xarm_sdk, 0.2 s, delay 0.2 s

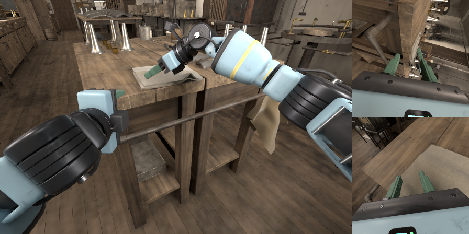R 809 -249 889, 63 55 -55, 67 -74 3, 46. L 633 -96 882, 82 -51 -25, 20 -14 97, 54. Camera 268 -43 1080, 73 -41 -55, -49 -87 0
right.set_servo_cartesian([809.1, -249.2, 888.9, 177.0, -56.5, 44.5])
right.set_gripper_position(356)
left.set_servo_cartesian([632.7, -95.8, 882.3, 104.3, -0.6, 58.1])
left.set_gripper_position(416)

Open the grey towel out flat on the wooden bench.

right.set_servo_cartesian([800.2, -235.7, 881.3, 177.0, -56.5, 45.5])
